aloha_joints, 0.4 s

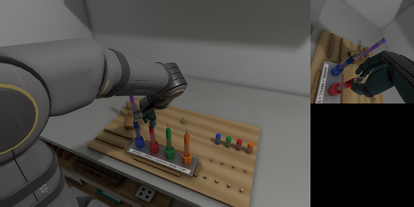R joints -30 -6 -40 126 40 49 -89, 399 37 956, -1 0 -100, 58 82 0, 18, tips 13 24 104, 20 55 106, 6 55 105. Torso joints 492. Base. Camera 23 -215 1354, 69 42 -59, 46 -89 -9
[-0.526, -0.110, -0.693, 2.201, 0.692, 0.858, -1.545, 0.23, 0.013, 0.024, 0.104, 0.020, 0.055, 0.106, 0.006, 0.055, 0.105, 0.492, 0.000, 0.000, 0.000]

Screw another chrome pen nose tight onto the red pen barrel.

[-0.441, 0.324, -0.687, 1.786, 0.720, 1.544, -2.347, 0.23, 0.012, 0.024, 0.104, 0.020, 0.055, 0.106, 0.006, 0.055, 0.105, 0.492, 0.000, 0.000, 0.000]
